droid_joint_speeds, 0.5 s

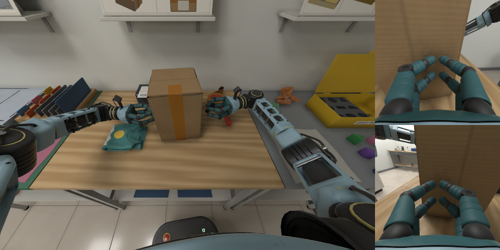R joints 46 38 -35 58 136 -93 -2, 532 -173 135, -12 99 -6, 99 12 5, 4, tips 19 -10 131, 19 10 131, -19 10 131, -19 -10 131. L joints 86 31 -122 52 22 86 151, 540 86 135, -21 -98 0, -98 21 0, 5, tips 19 11 131, 19 -11 131, -19 -11 132, -19 11 131. Torso joints 636. Base. Head -9 49. Camera 132 -12 514, 65 -10 -75, -15 -99 0

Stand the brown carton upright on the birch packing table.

[-0.02, -0.07, 0.00, 0.02, 0.00, 0.05, 0.04, 0.97, 0.000, 0.000, 0.000, 0.000, 0.000, 0.000, 0.000, 0.000, 0.000, 0.000, 0.000, 0.000, -0.01, -0.02, 0.00, -0.03, 0.00, 0.03, 0.01, 0.95, 0.000, 0.000, 0.000, 0.000, 0.000, 0.000, 0.000, 0.000, 0.000, 0.000, 0.000, 0.000, 0.000, 0.000, 0.000, 0.000, 0.00, 0.00]
